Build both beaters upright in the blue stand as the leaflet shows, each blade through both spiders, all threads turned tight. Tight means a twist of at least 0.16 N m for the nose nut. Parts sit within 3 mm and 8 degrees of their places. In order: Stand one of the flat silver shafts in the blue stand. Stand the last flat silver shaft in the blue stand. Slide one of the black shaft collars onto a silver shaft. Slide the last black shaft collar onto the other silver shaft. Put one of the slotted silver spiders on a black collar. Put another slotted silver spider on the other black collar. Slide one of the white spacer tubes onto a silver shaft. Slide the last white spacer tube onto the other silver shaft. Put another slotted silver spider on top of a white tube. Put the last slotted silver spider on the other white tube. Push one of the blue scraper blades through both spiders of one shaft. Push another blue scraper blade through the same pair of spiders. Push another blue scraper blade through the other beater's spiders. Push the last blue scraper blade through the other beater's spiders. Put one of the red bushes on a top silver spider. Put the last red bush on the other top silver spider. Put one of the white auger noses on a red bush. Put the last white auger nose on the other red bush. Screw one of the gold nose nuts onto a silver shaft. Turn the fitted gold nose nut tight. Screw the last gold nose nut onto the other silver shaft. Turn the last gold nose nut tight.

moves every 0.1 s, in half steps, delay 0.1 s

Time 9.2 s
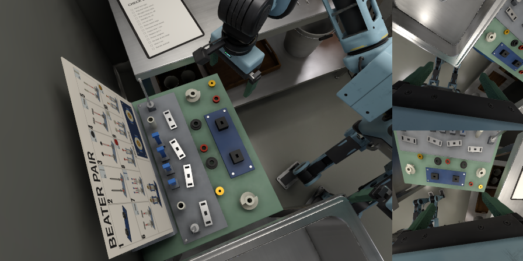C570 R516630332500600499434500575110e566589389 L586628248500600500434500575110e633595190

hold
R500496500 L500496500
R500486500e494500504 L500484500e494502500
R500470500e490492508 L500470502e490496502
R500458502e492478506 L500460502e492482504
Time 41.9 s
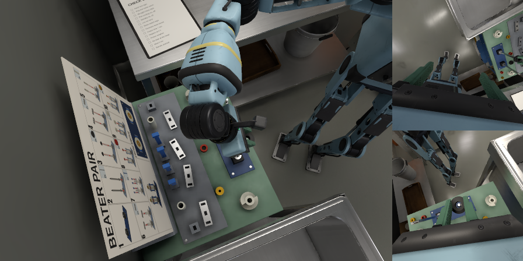C570 R529651299558581510519499402027e518602367 L617591275500600500406500534110e686565257

R500564500e502512492
R500582500
R500594500
R500598500
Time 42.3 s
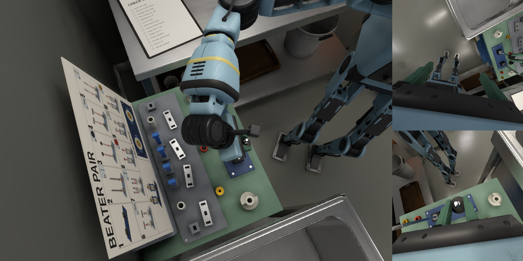C570 R529665299558581510519499402027e519605365 L617591275500600500406500534110e686565257

R500596500500500502500
R500594500
R500576500
R500550500
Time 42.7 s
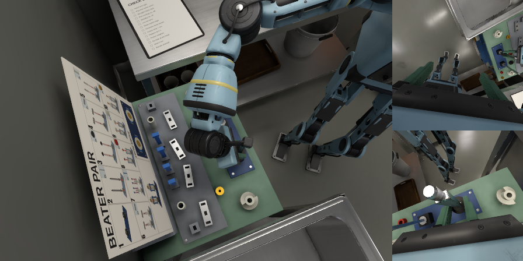C570 R529686298558581511519499402027e521614361 L617591275500600500406500534110e686565257

R498526500
hold
hold
hold
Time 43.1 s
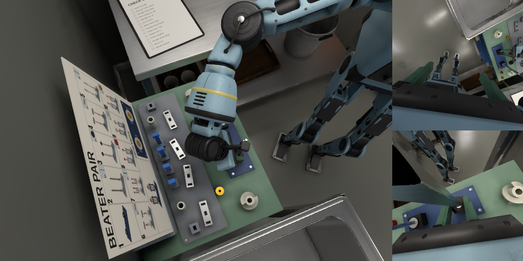C570 R529693298558581510519499402027e523617359 L617591275500600500406500534110e686565257

R500502500500500500510
hold
hold
hold
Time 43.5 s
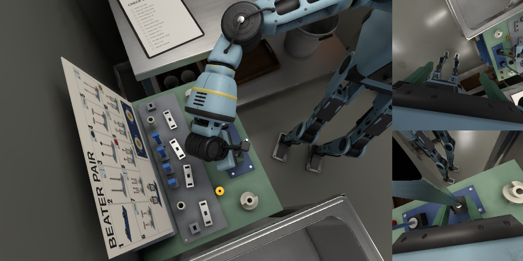C570 R529693299557581510519499402037e523617359 L617591275500600500406500534110e686565257

R500498500
R492488498e498488496
R480472496
R458456497500504500500
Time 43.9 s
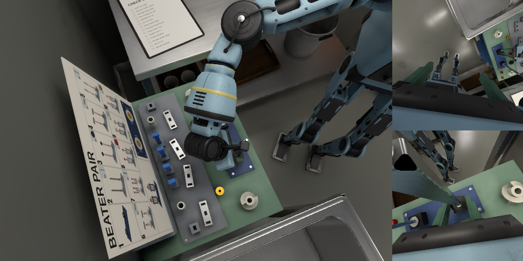C570 R528691298557581510519499402037e522616358 L617591275500600500406501534110e686565257

R438452499500508500505
R420460507500514500500
R410478524502520500500
R413498543500526500500
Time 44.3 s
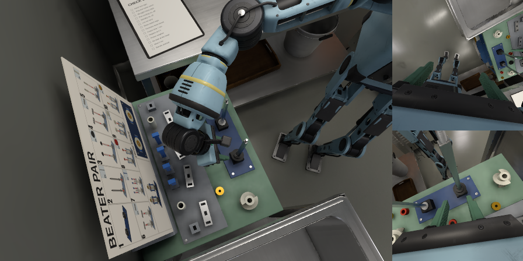C570 R514682299558581505511499401042e522613358 L617591275500600500406500534110e686565257

R425516559500530500500
R441532575500530500500
R457544581500530500500
R467552581500532500500
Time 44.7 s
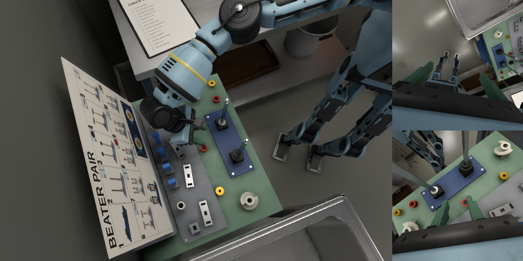C570 R499687313558581493489499401042e521614362 L617591275500600500406500534110e686565257

R477554574500530500500
R485542556500524500500e499500536
R491526534500516500500e500498520
R496512514500508502500
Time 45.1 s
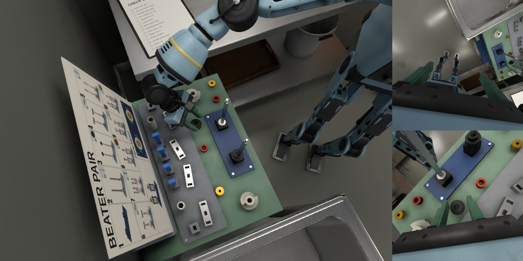C570 R494697327556581481470499405042e521615373 L617591275500600500406500534110e686565257

R500504504
hold
hold
R500514500
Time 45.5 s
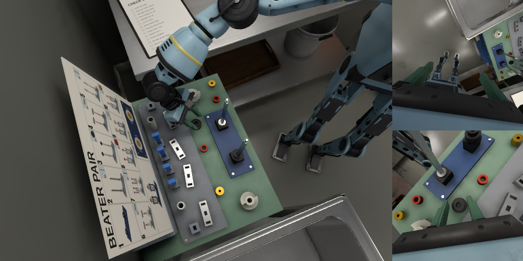C570 R494698329555581480468499405042e521615374 L617591275500600500406500534110e686565257

R500528502500500498500
R502526502
R500516500
R500508500
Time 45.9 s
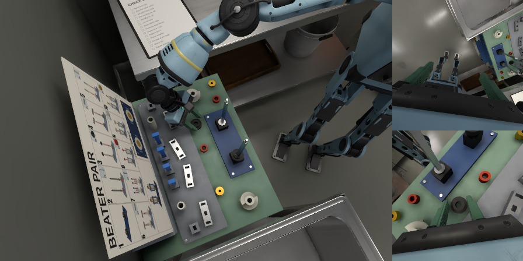C570 R494702329556580480467499405042e522619371 L617591275500600500406500534110e686565257

hold
hold
R500500500500500500460
R500500500500500500460
R500500500500500500465
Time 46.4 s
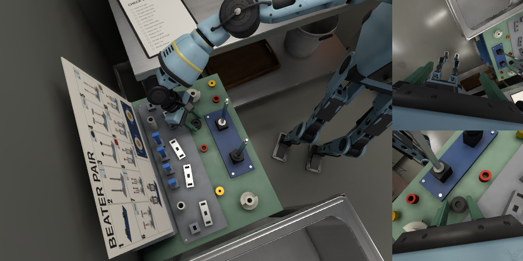C570 R494703329556581480468499405035e523620371 L617591275500600500406500534110e686565257

hold
R500498500
R500486500
R500468500
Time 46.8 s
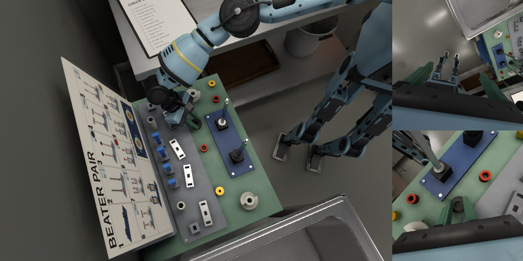C570 R494703329556581480468499405025e522620371 L617591275500600500406500534110e686565257

R500440500500502500500
R500416500500504500500
R502402500500508500500
R504398500500512500500
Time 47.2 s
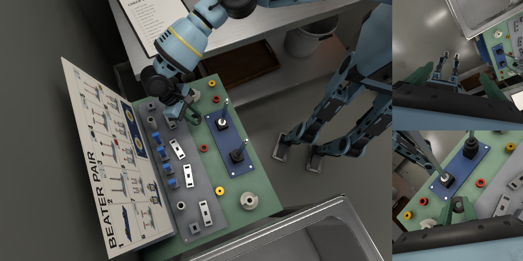C570 R494688329555581479465499406025e520610379 L617591275500600500406500534110e686565257

R506396500500516498500
R508396502500520498500
R510398502498524498500
R514400500498528498500
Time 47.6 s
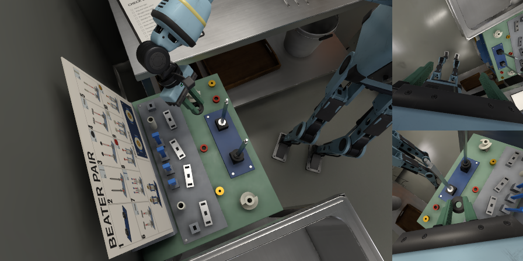C570 R496666329551581472453499412025e520596392 L617591275500600500406501534110e686565257

R524408500500532500500e523442564
R532416497500534500500e529446566
R544440497500534498500e533452561
R552466495500534498500
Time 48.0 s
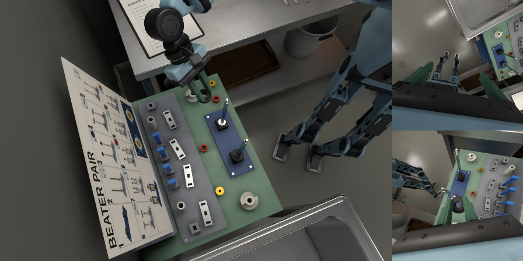C570 R502646329543581460433499426025e525583406 L617591275500600500406501534110e686565257

R558492493498534498500
R558506493498532500500
R546514495500524500500
R530514497500514500500
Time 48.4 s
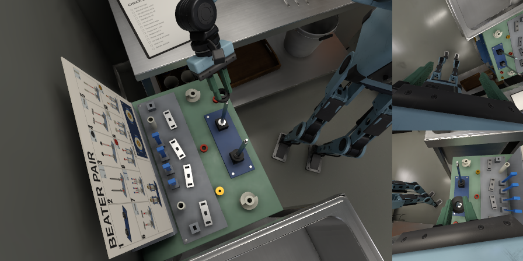C570 R514645327533580450417499444025e532574416 L617591275500600500406500534110e686565257

R514508498500506500500
hold
hold
hold
R500512500
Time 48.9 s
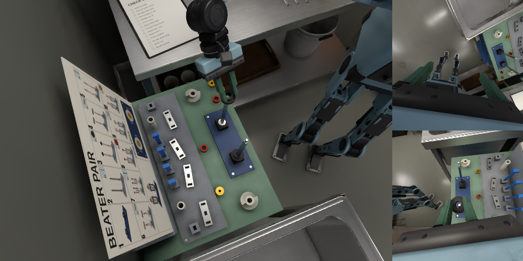C570 R517647327530580449415499448025e534572417 L617591275500600500406501534110e686565257

R500522500
R500528500
R498530500
R500540500
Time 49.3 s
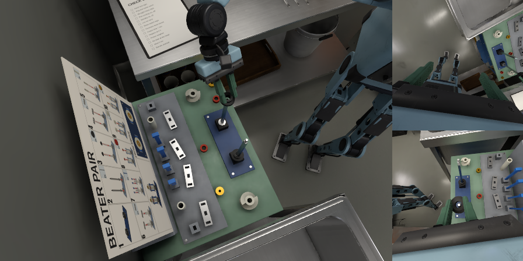C570 R517651327530580449415499448025e533573416 L617591275500600500406500534110e686565257

R500552500
R500572500
R500590500
R500598500
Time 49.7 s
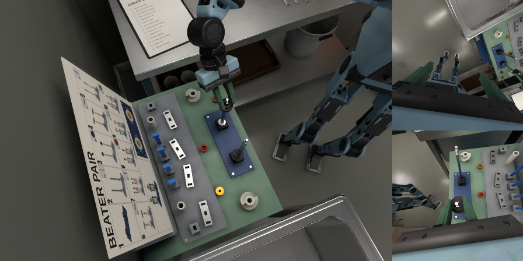C570 R516662327530580449415499448025e530578413 L617591275500600500406500534110e686565257

R498598502
R500596502
R500588502
R500564500
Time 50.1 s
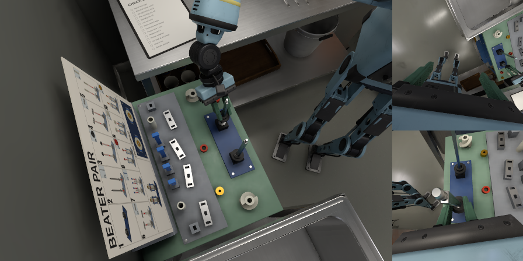C570 R516684327531580449415499448025e525587405 L617591275500600500406500534110e686565257

R500538500
R500516502
hold
hold
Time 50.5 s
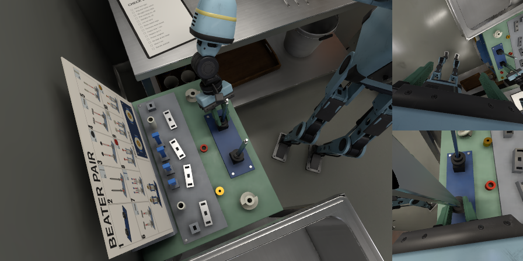C570 R516693327530580449415499448025e523592401 L617591275500600500406500534110e686565257

hold
R500502500502500500512
hold
hold
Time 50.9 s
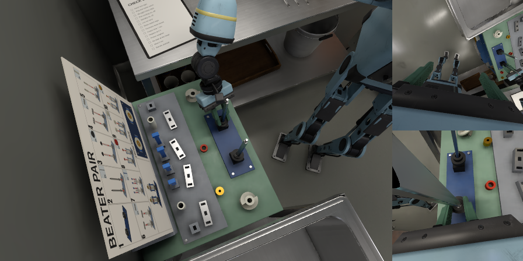C570 R516693327530581449415499448033e523592401 L617591275500600500406500534110e686565257

hold
R498498500
R494486508
R486468518
R477442530
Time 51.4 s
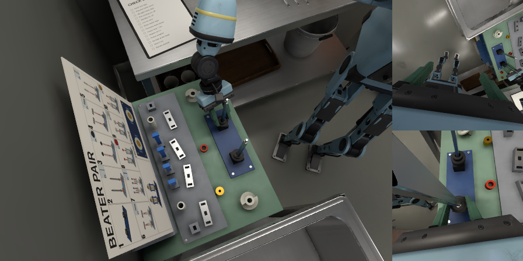C570 R516692328530581449415499448037e523591402 L617591275500600500406500534110e686565257

R469422537500502500497
R458414527
R452418507
R452436475502502500500
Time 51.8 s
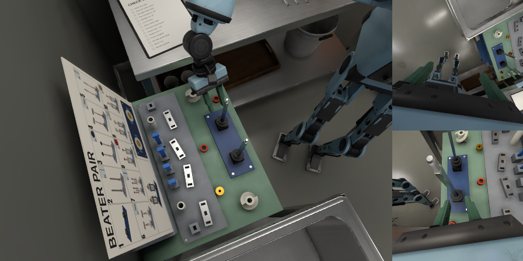C570 R509677334529581449414499449034e527583410 L617591276500600500406500534110e686565257

R455460443504504502500
R463484415506504502500
R470504398506506504500
R478520392508508504500
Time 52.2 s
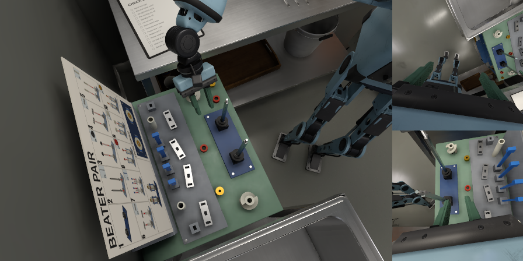C570 R499667324528582451413500451034e525585405 L617591275500600500406501534110e686565257

R488530392508508506500
R498540396510510506500
R506548400512512508500
R510554402512512508500
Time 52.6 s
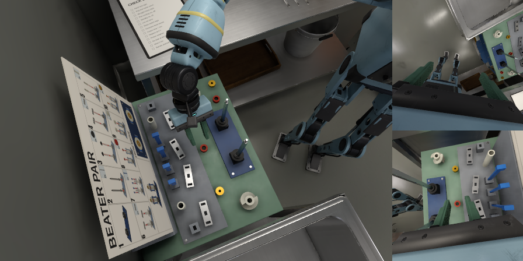C570 R496673301523586455410500456034e519598388 L617591275500600500406501534110e686565257

R510558402512512508500
R506560404514512508500e512546396
R504558404514512508500e520540386
R504556406512512508500
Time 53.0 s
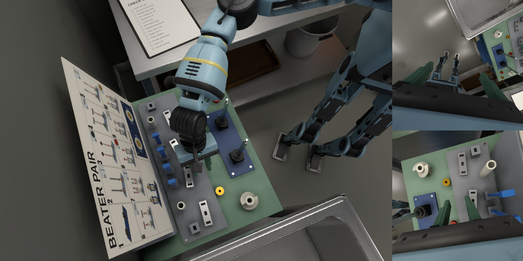C570 R498685280515591462407501464034e520610367 L617591275500600500406501534110e686565257

R505556414512512506500
R503542436510508504500
R501528458506506504500
R500514480
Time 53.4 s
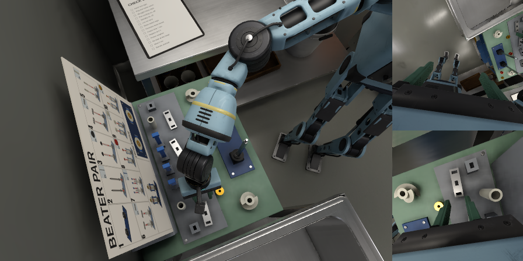C570 R499696262510595470404501472034e527618343 L617591275500600500406501534110e686565257

hold
hold
hold
R498516500
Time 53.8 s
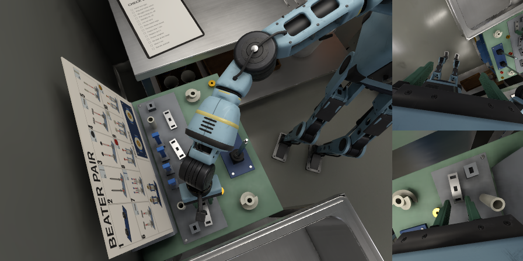C570 R499698259508595471404500473034e529620339 L617591275500600500406501534110e686565257

R498530500502500500500
R500530500
R500520500
R500510500
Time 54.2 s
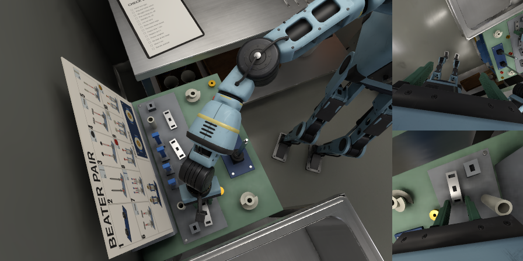C570 R498702259508595471404500473034e532622336 L617591275500600500406500534110e686565257

hold
hold
R500500500500500500466
hold
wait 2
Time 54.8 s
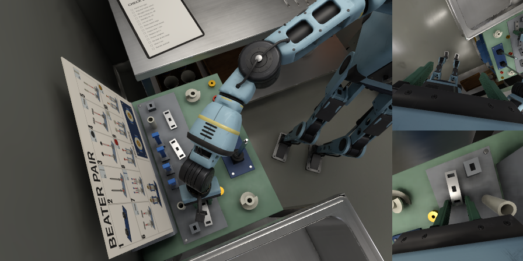C570 R498704259508595471404500473034e533623336 L617591275500600500406500534110e686565257

hold
hold
R500498500
R500484500
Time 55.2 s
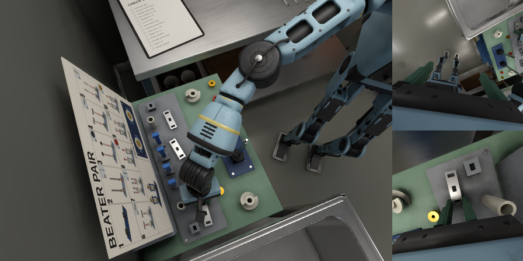C570 R498704259508595471404500473024e533623336 L617591275500600500406500534110e686565257

R500462502
R502434514498498500500
R505412532e453446571
R507406552500498500500e451440585
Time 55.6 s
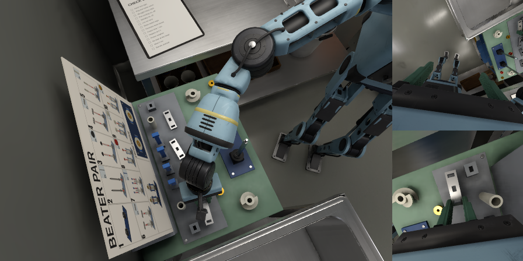C570 R499693262508595471404499472024e528619341 L617591275500600500406500534110e686565257

R513410564500498498500
R515418574500496498500
R513416576500496498500
R513422580500496498500
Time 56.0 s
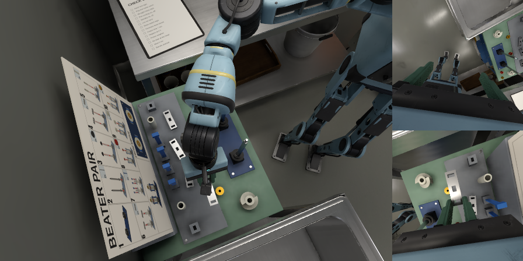C570 R501674276508595471404499470024e520607361 L617591275500600500406500534110e686565257

R515426584500496498500
R515428586500496498500
R516430588500496498500
R518438592500496498500
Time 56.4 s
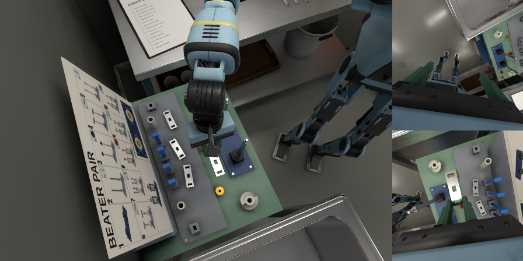C570 R505659294509595471405499468024e518597381 L617591275500600500406500534110e686565257

R518444596500496500500
R518456602500494500500
R520470606500494498500e538466593
R520490606500496498500e546468593
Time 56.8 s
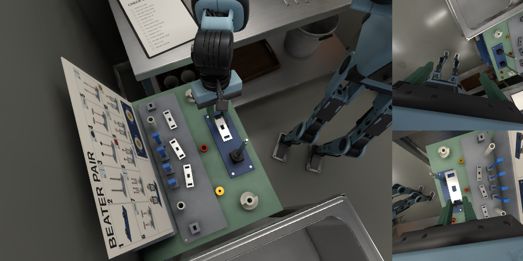C570 R509648315510595471406499465024e523588402 L617591275500600500406500534110e686565257

R518504598500496498500e547470581
R513512576
R509508548
R504504522
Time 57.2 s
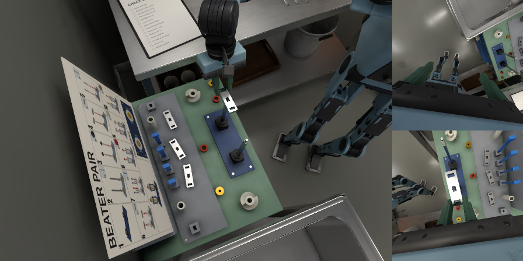C570 R513649334511595472407500463024e533582419 L617591275500600500406500534110e686565257

hold
hold
hold
R498508500
R498518500
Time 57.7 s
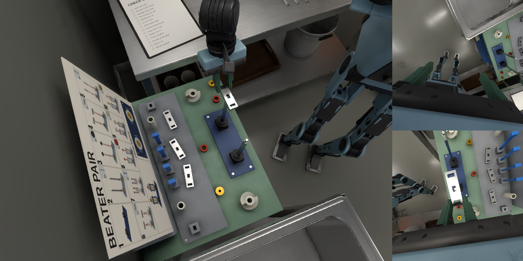C570 R513650336511595472407500463024e534581421 L617591275500600500406500534110e686565257

R500524500
R500528500
R500534500
R500544502
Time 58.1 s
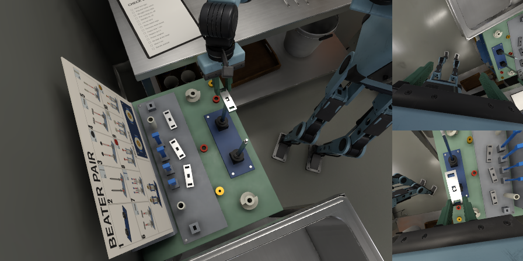C570 R513655335511595472407500463024e534581420 L617591275500600500406500534110e686565257

R500562500500498500500
R500582500
R500590500500498500500
R500590500500498500500
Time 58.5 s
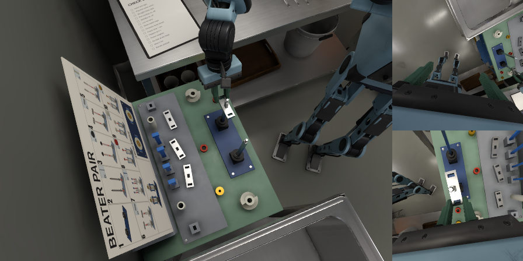C570 R513669335512595472408500462024e531583416 L617591275500600500406500534110e686565257

R498586500500496502500
R500580500
R500556500
R500532500
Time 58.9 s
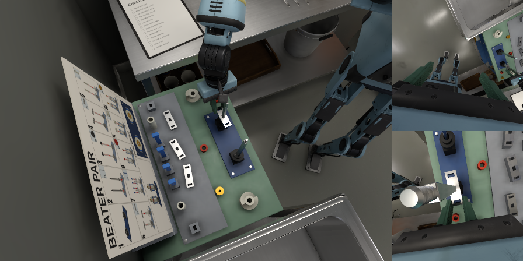C570 R512688335512596473408500460024e526588408 L617591275500600500406500534110e686565257

R500512500
hold
hold
hold
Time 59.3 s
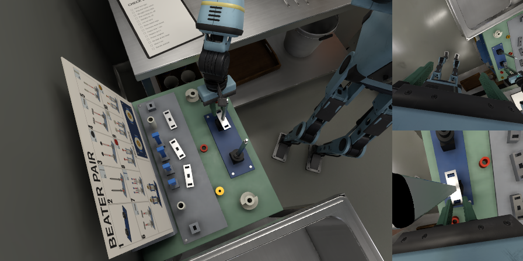C570 R512692335511595472408499460024e525589406 L617591276500600500406500534110e686565257

R500504500500500500510
R500504500500500500509
hold
hold
R500490502
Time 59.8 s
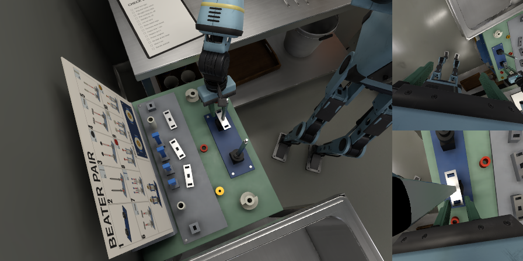C570 R512692335512595472408499460033e525589405 L617591275500600500406500534110e686565257

R498474506
R492454512500504500500e515486530
R486438516500508498500e523482546
R476430518498518498540
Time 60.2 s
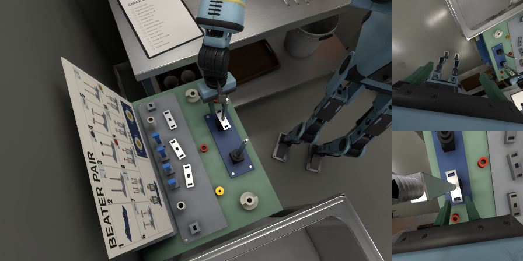C570 R512687336511595472408499461033e526587409 L617591275500600500406501534110e686565257

R470434517494528498540
R466442513494534498540
R466456509494536498537
R466472503492538498500
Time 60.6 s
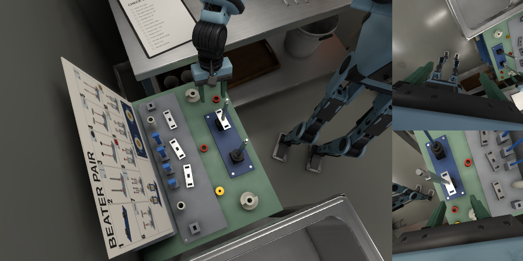C570 R506673340507594468402500479064e532583418 L617591275500600500406500534110e686565257

R466484499492538500500
R468494499494538500500
R470504497494538500500
R470514495492538502500
